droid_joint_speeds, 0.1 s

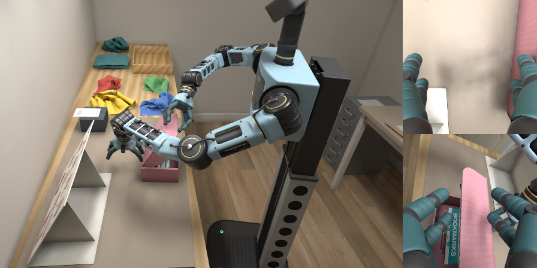R joints 60 55 -78 125 85 -31 38, 409 15 1027, 18 84 -50, 88 10 47, 51, tips 19 -33 131, 19 34 131, -19 32 131, -19 -31 131. L joints 57 13 -57 56 63 -73 39, 602 50 878, 12 -34 -93, -99 -15 -7, 112, tips 18 66 131, 19 -66 131, -19 -66 131, -19 66 131. Torso joints 752. Base. Camera 283 997 1669, 2 -82 -57, -99 -8 8

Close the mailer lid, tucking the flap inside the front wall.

[0.88, -0.72, -0.07, -0.60, 0.12, -1.36, 0.91, 0.45, 0.000, -0.030, 0.004, 0.000, 0.021, 0.001, 0.000, 0.026, 0.001, 0.000, -0.030, 0.001, 0.00, -0.01, 0.00, -0.02, 0.00, 0.00, -0.01, 0.00, 0.000, 0.000, 0.000, 0.000, 0.000, 0.000, 0.000, 0.000, 0.000, 0.000, 0.000, 0.000, 0.000, 0.000, 0.000, 0.00]
